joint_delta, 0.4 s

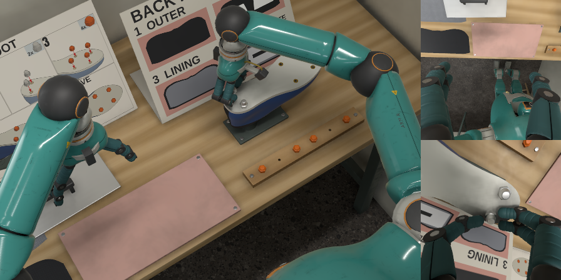R joints 109 51 -62 73 90 -101 -73, 607 -163 137, 0 0 -100, -50 87 0, 20, tips 0 -19 129, 12 18 130, -12 18 131. L joints 137 74 -69 93 -61 116 -32, 455 224 357, 0 0 -100, 0 -100 0, 126, tips 0 75 145, 12 -74 147, -12 -74 147. Torso joints 393. Base. Camera -151 303 1386, 46 -24 -85, -52 -86 -4

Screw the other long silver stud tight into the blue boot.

R499502500501500500505486t500506500i500492500m500492500
